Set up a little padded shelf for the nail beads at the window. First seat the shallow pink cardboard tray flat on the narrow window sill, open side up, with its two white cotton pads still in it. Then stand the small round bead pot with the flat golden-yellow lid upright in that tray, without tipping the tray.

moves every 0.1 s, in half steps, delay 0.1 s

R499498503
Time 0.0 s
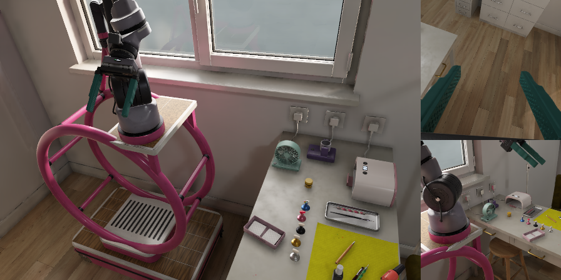C536 R429599418477559422403487518080e411528553

R506504499502498499500
R520512495504494498500
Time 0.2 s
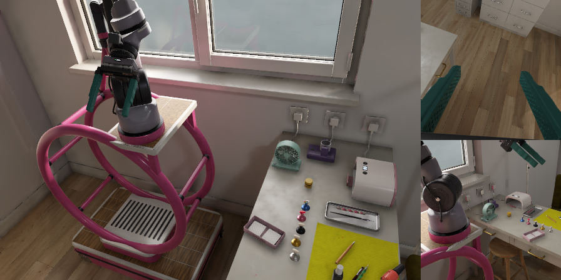C536 R429599418477559422403487518080e411528553

R538526487509488495500
R557540480515482495500
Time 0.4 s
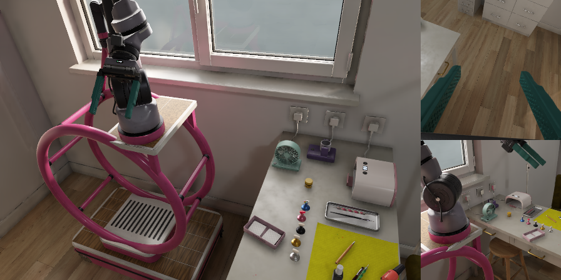C536 R432601417480560423402487516080e411527551

R575552475519476493500
R590560474521472492500
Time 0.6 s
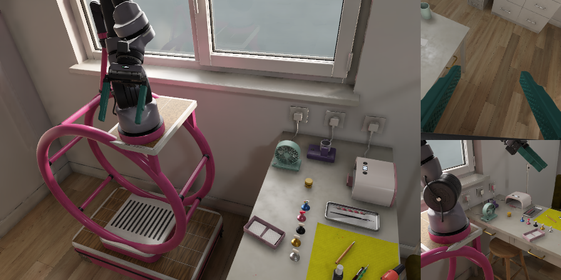C536 R438605415486565425401488508080e410525546

R596566478521472492500
R600568481521472492500
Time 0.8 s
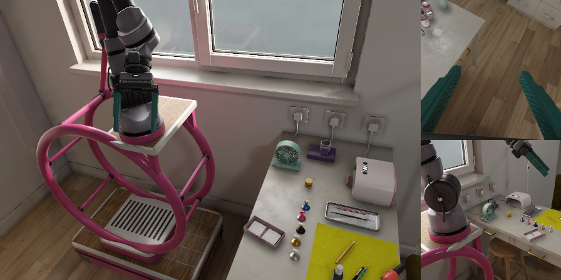C536 R448612412495571430400491497080e411522536

R599568488518472491500
R599570492518472491500
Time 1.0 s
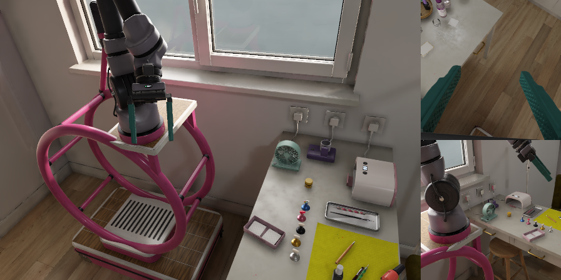C536 R458619410504576435401494488080e413520525

R597572498516474492500
R597572500517476494500
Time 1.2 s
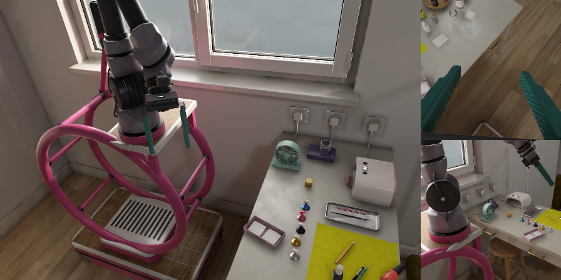C536 R468626409512579440402498478080e417518516

R595572506515476495500
R593574507512476494500
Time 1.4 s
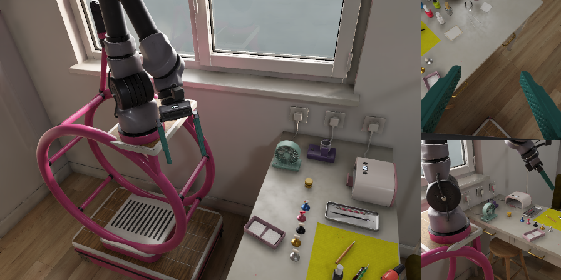C536 R478634409518582446405501470080e423518506

R591576512511478495500
R589578516512478496500
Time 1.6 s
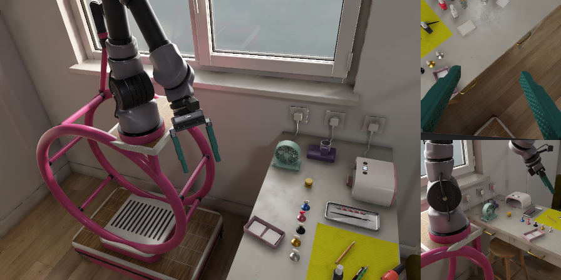C536 R487642409523584451407504463080e429519497

R586580519510480497500
R581582522508480498500
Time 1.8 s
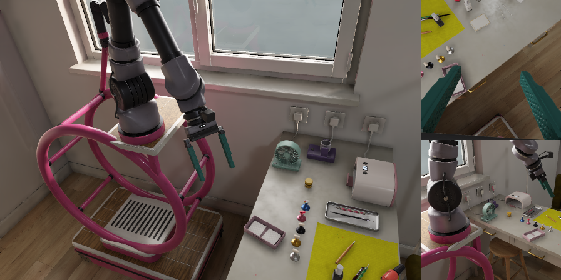C536 R496650411527586457410506456080e436521489

R581584526506480499500
R573584526504482498500
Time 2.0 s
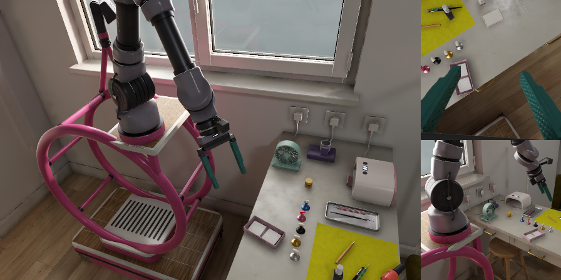C536 R505659413531587461414508450080e446524483

R570588527502482499500
R566588529501480502500
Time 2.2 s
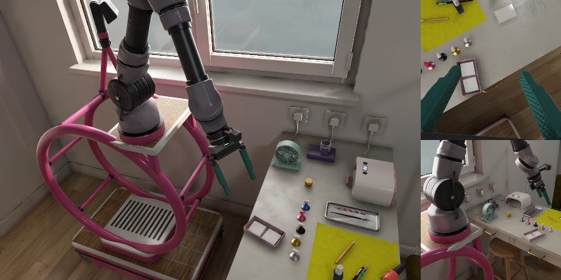C536 R513668415533587464417509445080e459529481

R560590530499482503500
R557594532496482502500
